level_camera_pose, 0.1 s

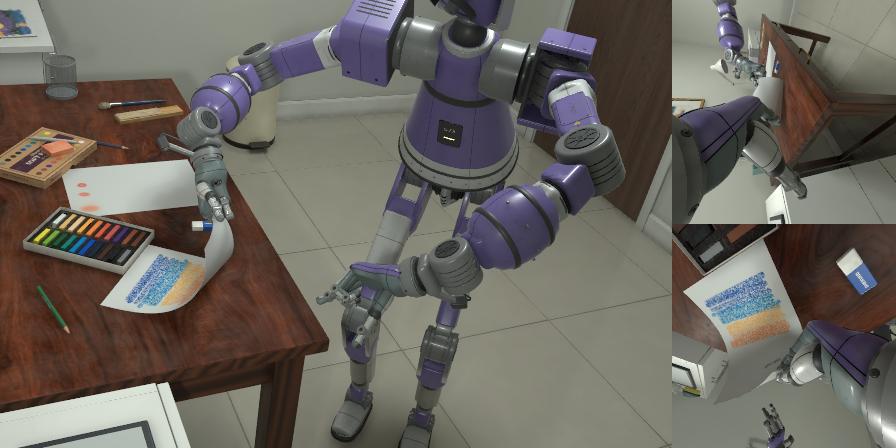R -120 830 1275, 35 -3 -94, 13 99 2, 0, tips 12 39 125, 17 49 125, 7 45 63, -10 43 56. L 115 827 1011, -61 71 -36, 51 0 -86, 72, tips 15 12 123, 16 -106 124, 6 -44 74, -10 -40 66. Camera 941, 7 53 84, 99 -13 0
R470708569535497406513599502000t500500500i500500500m500500500r500500500 L529707503439571464551500414072t500500500i500500500m500500500r500500500

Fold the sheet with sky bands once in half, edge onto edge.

R475708570530502405499600501001t504516495i502488495 Lm500501500
